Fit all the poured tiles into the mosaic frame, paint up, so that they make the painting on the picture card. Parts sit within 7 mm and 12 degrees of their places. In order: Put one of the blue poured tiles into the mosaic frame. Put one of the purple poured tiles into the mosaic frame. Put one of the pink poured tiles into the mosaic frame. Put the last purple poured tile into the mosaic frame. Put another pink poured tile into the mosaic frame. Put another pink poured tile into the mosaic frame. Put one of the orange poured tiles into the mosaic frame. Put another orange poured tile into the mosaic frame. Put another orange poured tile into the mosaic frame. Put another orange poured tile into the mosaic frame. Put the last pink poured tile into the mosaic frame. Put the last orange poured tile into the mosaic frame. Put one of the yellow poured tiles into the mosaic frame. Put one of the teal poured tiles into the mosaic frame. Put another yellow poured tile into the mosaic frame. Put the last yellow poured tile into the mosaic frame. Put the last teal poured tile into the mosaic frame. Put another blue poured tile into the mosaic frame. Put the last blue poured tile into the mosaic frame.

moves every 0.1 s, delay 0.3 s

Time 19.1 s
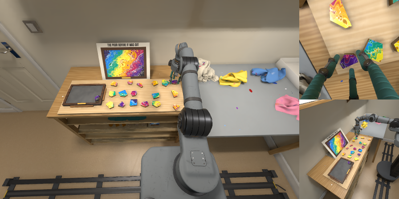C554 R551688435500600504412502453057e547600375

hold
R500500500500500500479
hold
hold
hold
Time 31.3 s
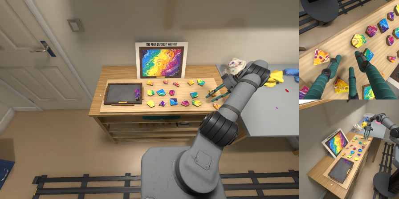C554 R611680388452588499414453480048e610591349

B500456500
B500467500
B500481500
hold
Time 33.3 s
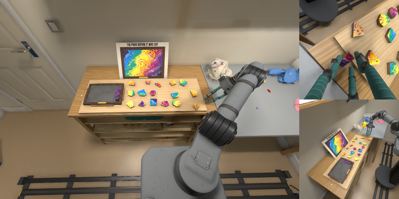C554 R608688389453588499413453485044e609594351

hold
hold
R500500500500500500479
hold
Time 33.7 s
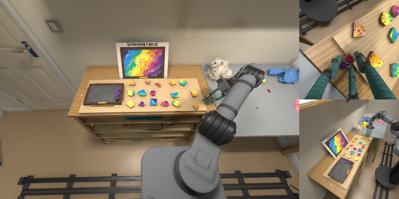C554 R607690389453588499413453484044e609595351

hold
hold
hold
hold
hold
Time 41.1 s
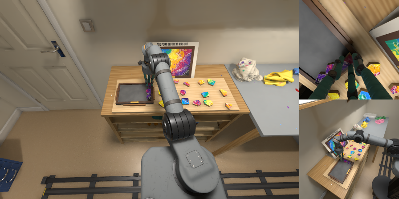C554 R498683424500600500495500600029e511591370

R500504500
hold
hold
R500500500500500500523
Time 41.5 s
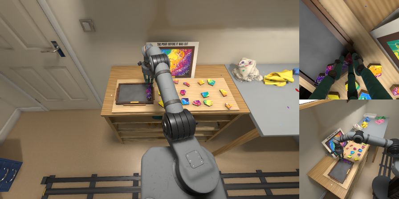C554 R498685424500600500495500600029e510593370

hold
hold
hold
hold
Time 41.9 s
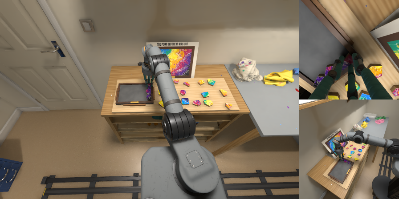C554 R498685424500600500495500600033e510593370

hold
hold
R500494500
R501487500
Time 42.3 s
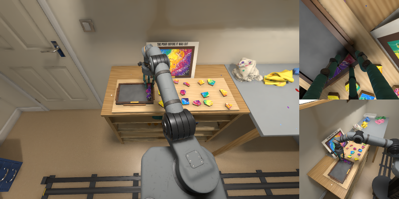C554 R498685424500600500495500600052e510593370

R504484496500498500500
R509485491500495500500
R517487484500490500500
R525490477499485500500
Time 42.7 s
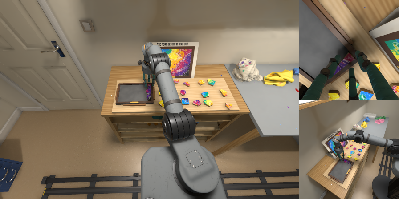C554 R499681423500600500494500600052e511589369

R534494469499480500500
R540498464499476500500
R542499460499475500500
R543500460499475500500
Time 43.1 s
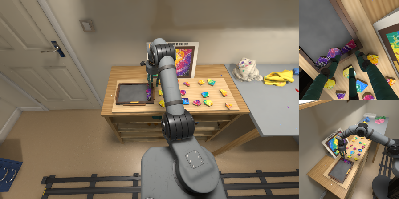C554 R512677412500600501468499595052e517573363

R543501460499475500500
R542501460498474500500
R539503463498477500500
R533506468498480500500
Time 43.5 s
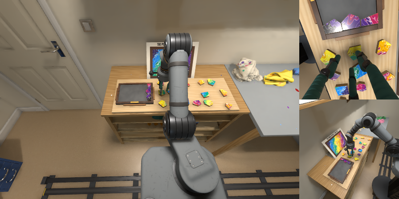C554 R531677395500600502434499575052e528559356

R525510477499485500500
R516513485499490500500
R508510491
R503504497499499499500
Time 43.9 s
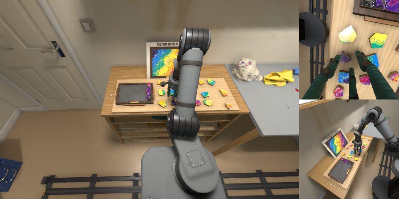C554 R543679384499600501417499555052e539555352

hold
R499500500
hold
R500504501
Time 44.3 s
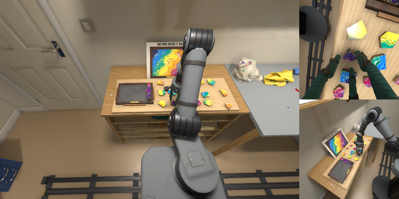C554 R545682381500600500414500552052e541556353

R501509501
R501512500
R501513500
R500511500
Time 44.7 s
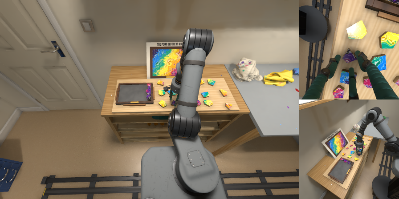C554 R546684382500600500414500552052e541558355

R500508500
R500505500
hold
hold
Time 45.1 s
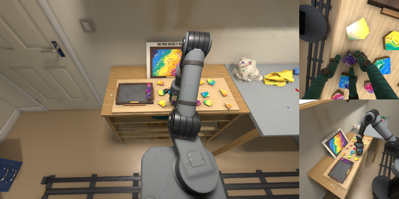C554 R546689382500600500414500552052e541561357

R500500500500500500479
hold
hold
hold
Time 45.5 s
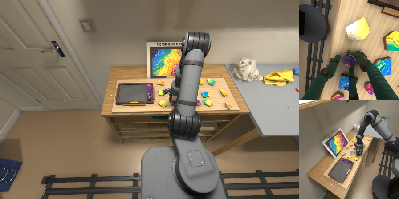C554 R546689382500600500414500552050e541561358

hold
hold
R500499500500500500493
R500492500
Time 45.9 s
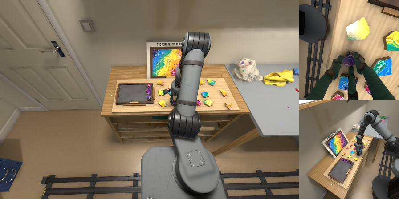C554 R546689382500600500414500552037e541561358

R500482500
R497477500500496500504
R493478500500491500500
R486482502499484500500
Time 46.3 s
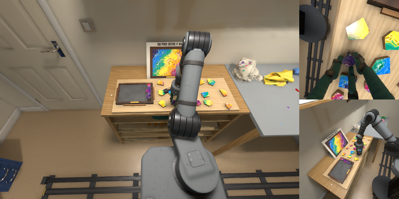C554 R546685382500600500414500552036e541558355

R478486504499476501500
R471492505500469501500
R466497505500463500500
R464500506500460500500
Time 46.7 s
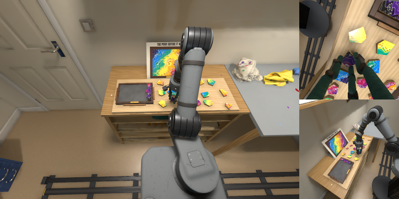C554 R539677382500600500404500529037e536553351

R464501507500460501500
R464500506500460501500
R464500506500460501500
R464500505500460501500
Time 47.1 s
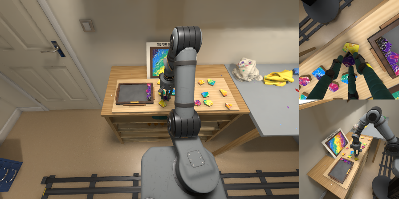C554 R524676385501600500405500470037e527554351

R464500506500459501500
R464500506500460501500
R464501506500460501500
R467502505500463501500
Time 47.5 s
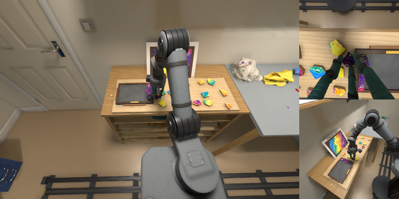C554 R506676388500600500447500415037e517556352

R471504505500468500500
R478506504500476501500
R486509502500484501500
R494507501501492501500
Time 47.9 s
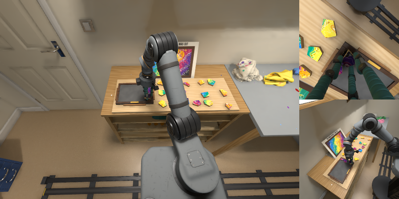C554 R491677390500600500497500400037e509560353

R498502501
R500500500500500500500
hold
R500500500
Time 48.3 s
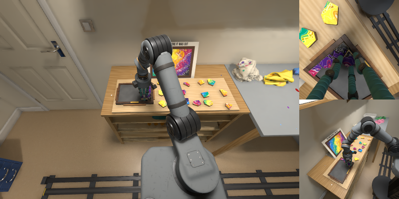C554 R489680390500600500508500400036e506563354

R499501500
R499503500
R499505500
R499505500
R500505500
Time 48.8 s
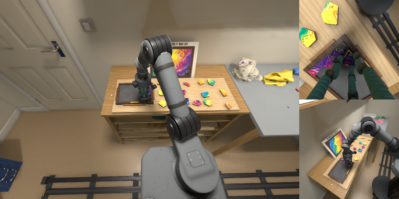C554 R489680390500600500508500400036e506563354

R500504500
R501503500
R501502499
R501501499
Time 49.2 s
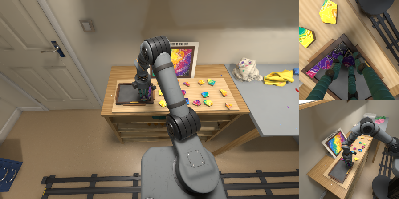C554 R488682390500600500508500400036e506564355

R501501499
hold
R500501500
hold
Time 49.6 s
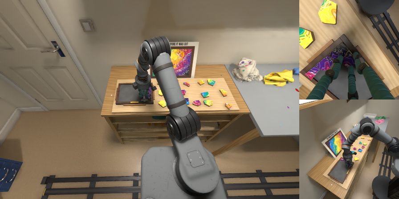C554 R489683390500600500508500400036e506565355

hold
R500500500500500500522
hold
hold
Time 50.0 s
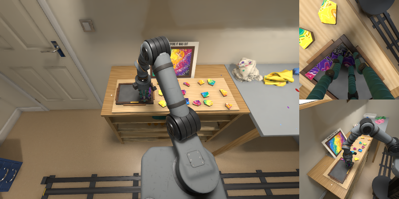C554 R489683390500600500508500400036e506565355

hold
hold
hold
hold
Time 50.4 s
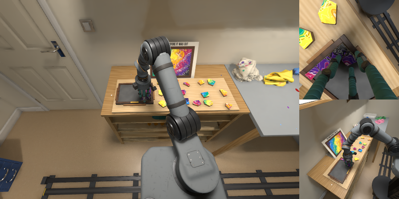C554 R489683390500600500508500400059e506565355

R500494500
R500487500
R505486501500502500500
R512490502500505500500
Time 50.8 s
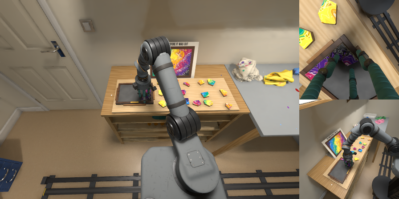C554 R489682390500600500508500400059e506564355

R523493506500510500500
R534494509500514500500
R546496511500518500500
R553499512500521500500
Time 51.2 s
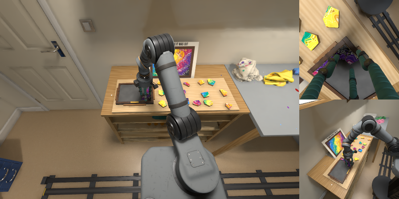C554 R494677391500600500499500400059e510561354

R557500513500523500500
R557500514500523500500
R557500514500523500500
R557500513500523499500
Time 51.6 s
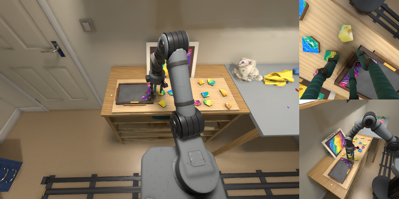C554 R520676397499600500464500407059e525560357

R558500514500523499500
R557501514500522500500
R552504513500520500500
R545506511500518499500
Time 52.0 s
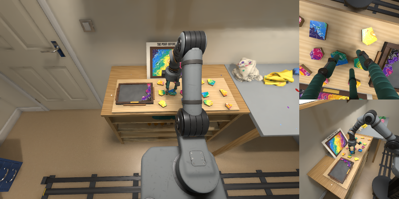C554 R546676404499600500434500425059e542562360

R533509508500514499500
R522513505501509499500
R511510503501504499500
R504504502
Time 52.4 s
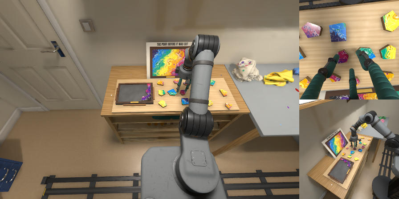C554 R562679408499600499418499442059e555568363

hold
hold
R499505499500500500500
R500510499
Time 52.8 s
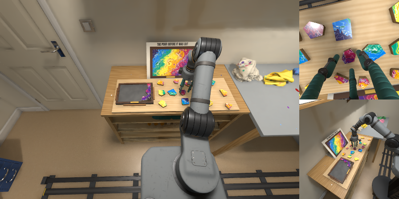C554 R566682408500600500416500445059e557570364

R500513500
R500513501
R500510500
R500507500
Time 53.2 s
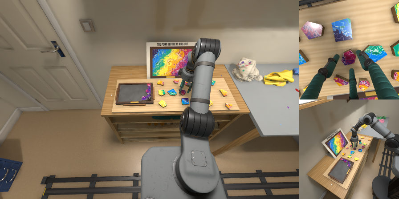C554 R566686408500600500416500445059e557572365

hold
hold
R500500500
hold
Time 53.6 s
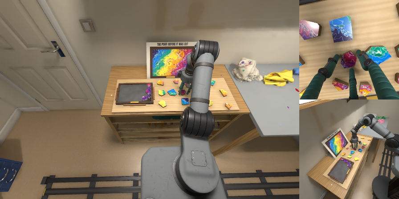C554 R566689408500600500416500445059e557574367

R500500500500500500480
hold
hold
hold
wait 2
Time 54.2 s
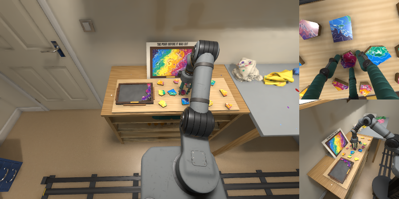C554 R566689408500600500416500445046e557574367

R500499500500500500493
R500490500500500500504
R499480500
R493477499500503500500
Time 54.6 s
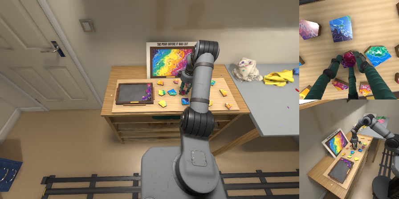C554 R566689408500600500416500445044e557574366

R485479498500506500500
R473483498500511500500
R461487497499515500500
R451493495499519500500
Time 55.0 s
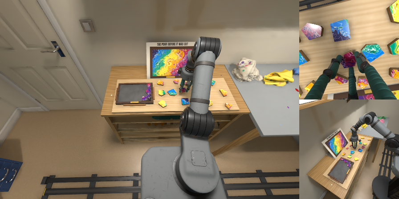C554 R561679408500600501413500451044e554568363

R444498495500522500500
R442500495500523500500
R442500495500523500500
R442500495500523500500
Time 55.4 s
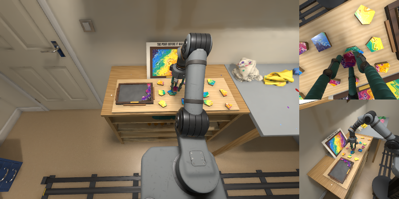C554 R542676406500600500403500476044e540564361

R442500495500523500500
R442501495500523500500
R443501495500523500500
R449502495501520500500
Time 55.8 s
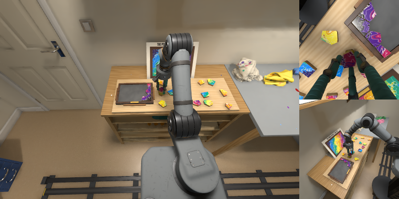C554 R513676403500600500401500516044e522564359

R457505496501517500500
R469507498500513501500
R481508499500508501500
R492505500
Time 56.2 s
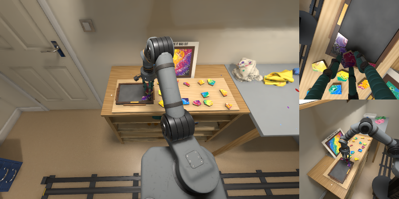C554 R493677401501600500409501541044e507567357

R498502500
hold
R500500500500500500500
hold
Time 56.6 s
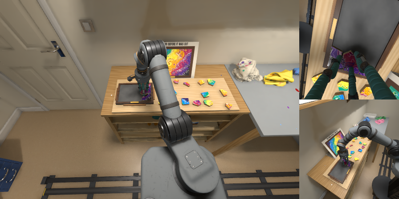C554 R488680401500600500412500548044e503569357

R499501500500499500500
R499503500500498500500
R499505500
R499505500
R500504500
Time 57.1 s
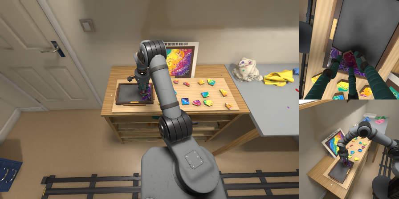C554 R487680401500600500411500546044e503569358

R500504500
R501503500
R502502499
R502502499
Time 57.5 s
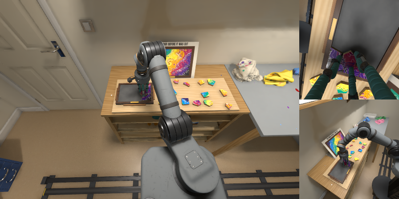C554 R487682401500600500411500546044e502571358

hold
R500501500
hold
hold
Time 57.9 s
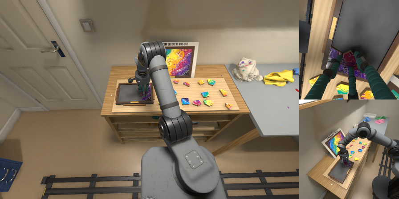C554 R488683401500600500411500546044e503571359

R500500500500500500518
hold
hold
hold
